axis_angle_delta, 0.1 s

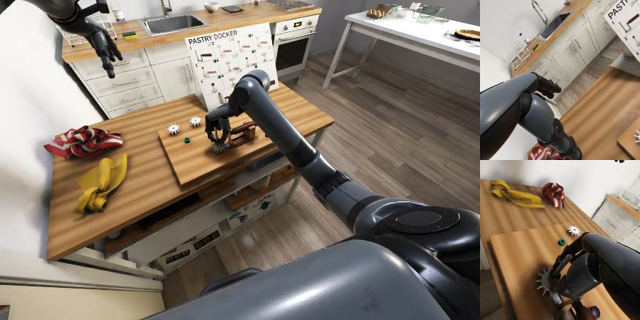R 560 -83 87, -18 15 -97, 68 73 -2, 7, tips 18 29 124, 25 61 125, 6 45 64, -14 43 57. L 770 173 280, 0 0 -100, -100 0 0, 96, tips 17 13 122, 29 -106 123, 6 -107 125, -18 -107 121. Camera 122 -23 522, 58 -19 -79, -31 -95 0

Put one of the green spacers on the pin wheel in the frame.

right position: -0.1 0.0 -1.3; rotation: -0.08 -0.85 -0.52 0.1; gripper: 0.0; thumb: 0.1 0.3 -0.1; index: 0.0 -0.3 -0.1; middle: 0.0 0.0 0.0; ring: 0.0 0.0 0.0
left position: 0.0 0.0 0.0
